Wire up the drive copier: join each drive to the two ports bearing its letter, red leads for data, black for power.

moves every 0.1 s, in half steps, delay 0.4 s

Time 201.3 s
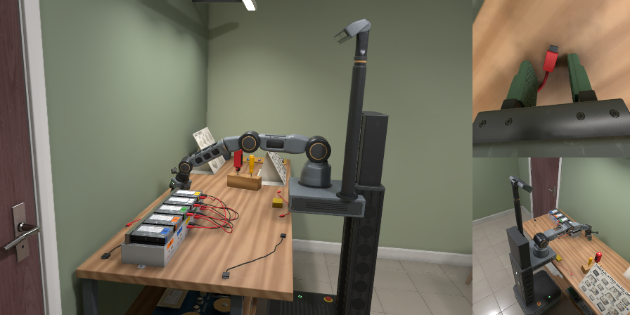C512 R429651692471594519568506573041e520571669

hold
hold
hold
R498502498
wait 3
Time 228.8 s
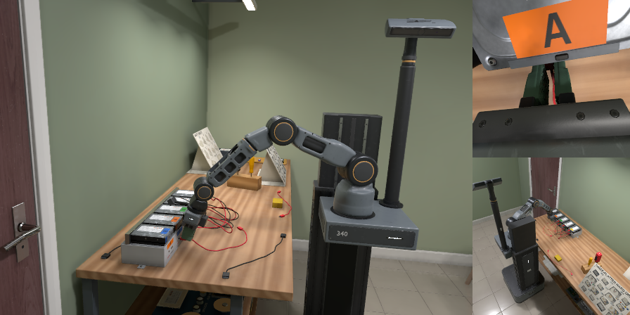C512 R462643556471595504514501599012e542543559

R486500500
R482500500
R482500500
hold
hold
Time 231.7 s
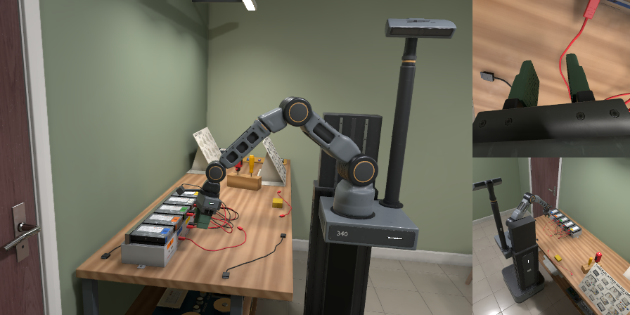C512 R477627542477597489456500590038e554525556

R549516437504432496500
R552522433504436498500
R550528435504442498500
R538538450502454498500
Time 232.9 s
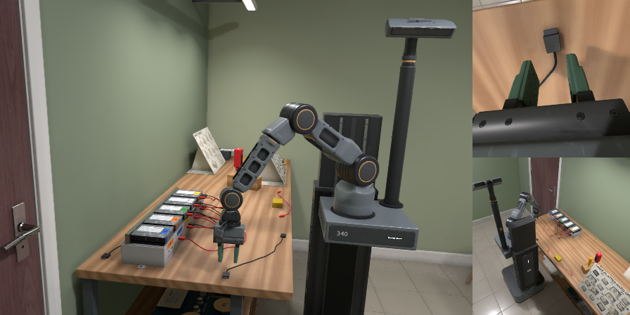C512 R500643513499598482400500508038e553530541

R500504500500500500493
R498510498500498500500
R497520494
R495528491502498500500
R495532493
R498532496500498500500
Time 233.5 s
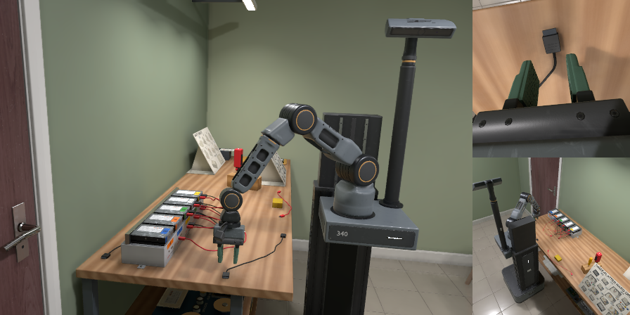C512 R500643513499598482400500508038e553531541

R498524498
R500514498
R500506500
hold
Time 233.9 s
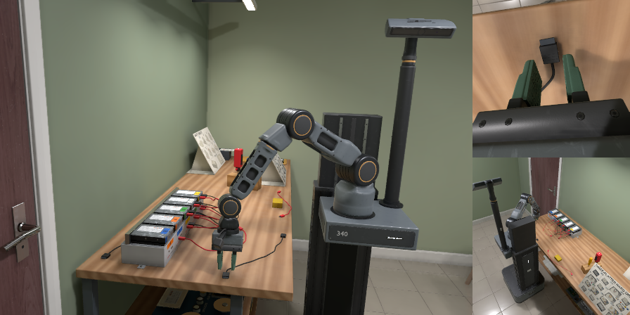C512 R499650512499599483400500506031e550536539

R500502500500500500470
hold
hold
hold
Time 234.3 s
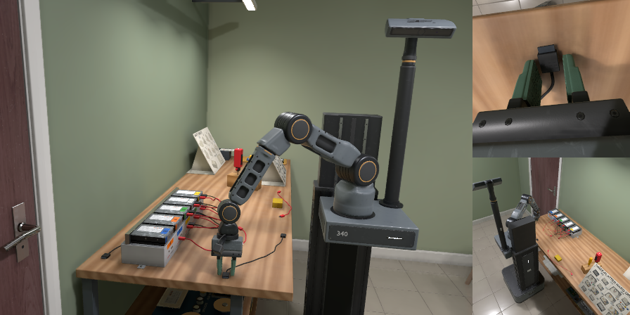C512 R499652512499599483400500506030e550538539

hold
hold
hold
R502502500
hold
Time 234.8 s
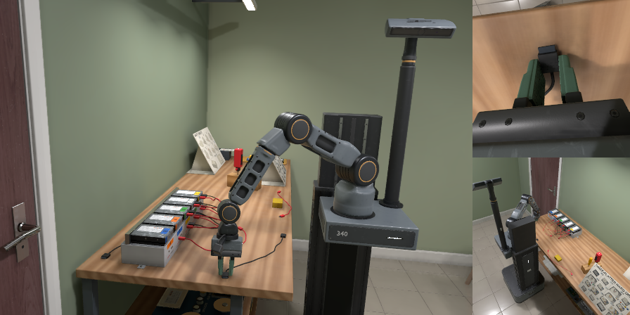C512 R498652512499599483400500506020e550538539

hold
R502490502
R501476506
R496456522500510500500
R490442537500522500500
R484436555500540500500
R479438562500556500500
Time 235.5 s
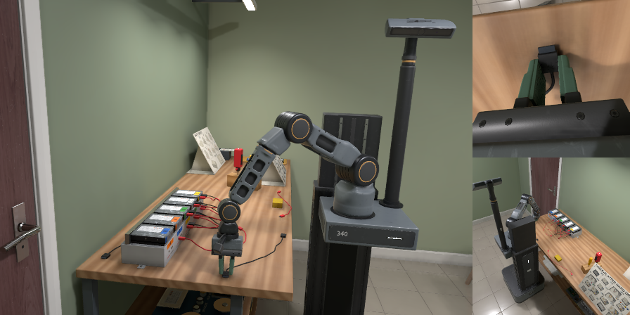C512 R499650512499599483400500506020e550536540

R476448568500566500500
R474458568500570500500
R470466567500572500500
R470472569500572500500
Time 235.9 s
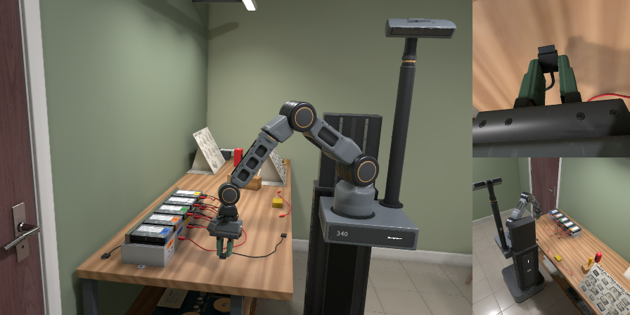C512 R495637523494598484406500534020e555526547

R468478571500572500500
R466486571500572500500
R462500572500570500500
R457514574502568500500
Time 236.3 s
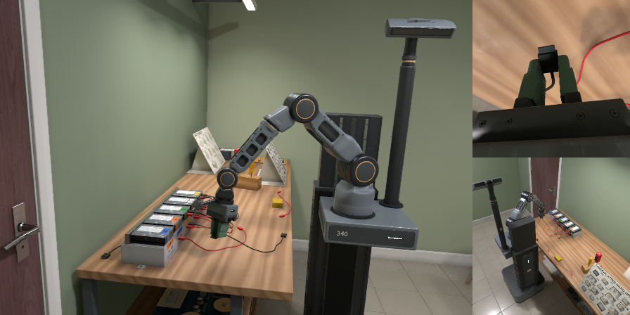C512 R489629538486598489437500578020e557522554

R452536567502564500500
R452558555500554500500
R456570531500532500500
R462566514
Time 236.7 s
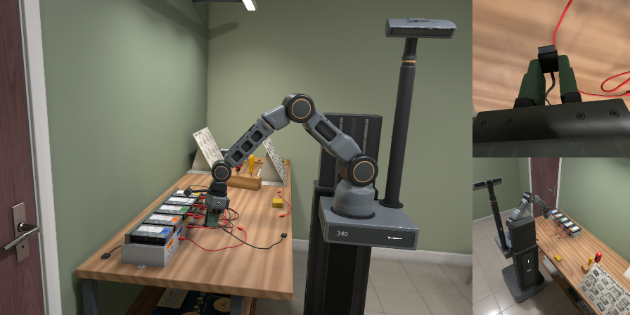C512 R481628554483598497486500599020e554524560

R467542504
R474516501
R484504500
R492500499
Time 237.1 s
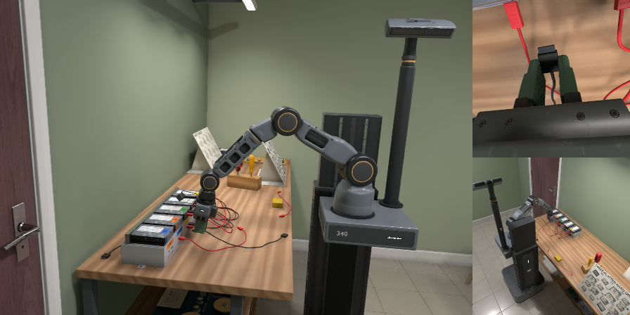C512 R471642562483599502512500599020e544538562

hold
R500500500
hold
hold
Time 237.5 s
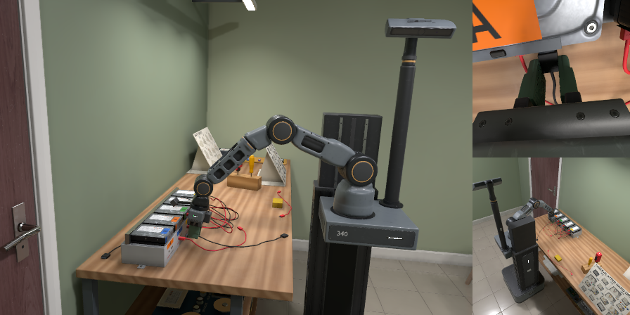C512 R467644563483598502512500599020e542542563

R496500500
R490500501500502502500
R486500502
R484500502
R486500502
R488500503
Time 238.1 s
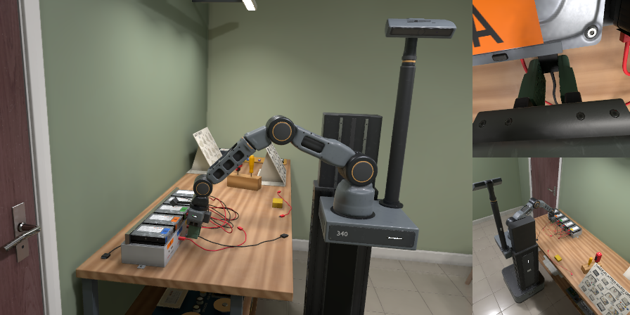C512 R466644563483598502512500599020e542543563

R490500501
R490500501
R488500501
R484500502
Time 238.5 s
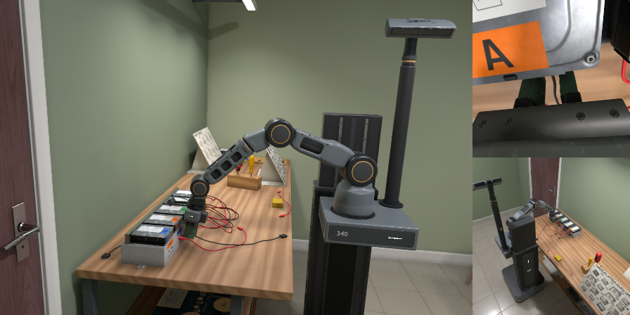C512 R463644563482598502513500599020e541546563

R484500500
hold
hold
hold
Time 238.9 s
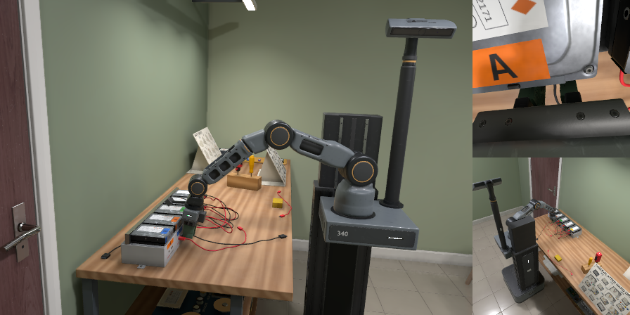C512 R462644563483598502513500599020e540547563

R486500500
R484500502
R484500500
hold
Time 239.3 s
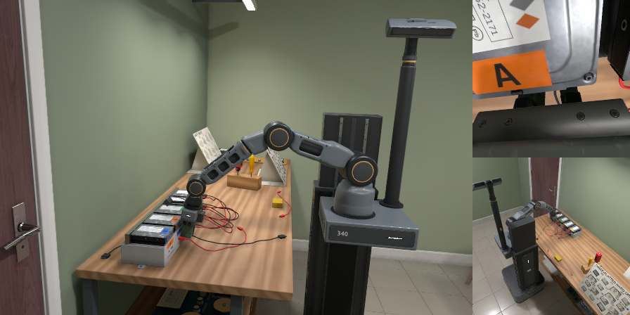C512 R461644564483599502513500599020e540548563

hold
R490500501
R496500500
R500500498
R504500498
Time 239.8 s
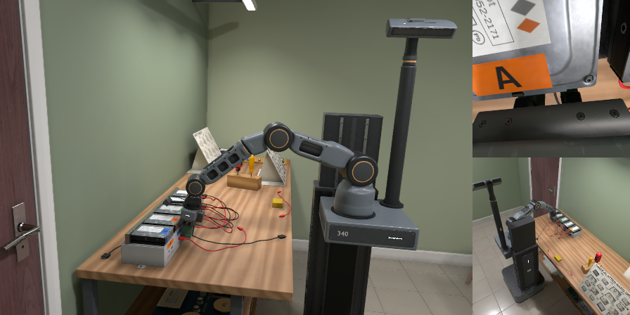C512 R461644564484599502513500599020e540549563

hold
hold
R504500498500500498510
R504500498500500498505
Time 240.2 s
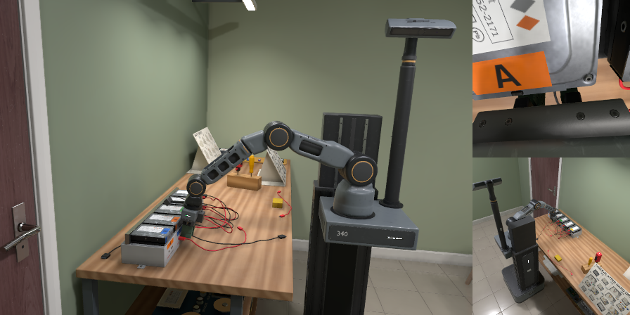C512 R461644564482598502513500599020e540547563

hold
hold
R502496500
R502488496
R506474499500498500500
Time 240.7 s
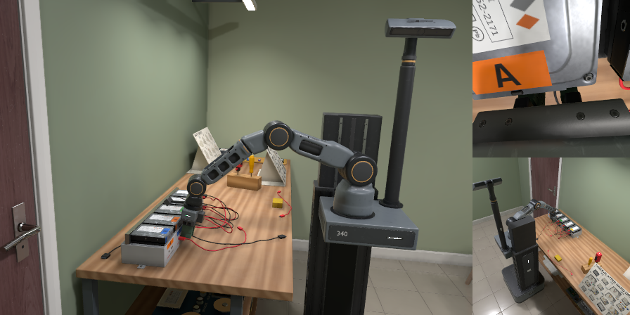C512 R461644563482598502513500599026e540547563

R514452498500488500500
R523434495500476500500
R533428480500456500500
R539434460500438500500
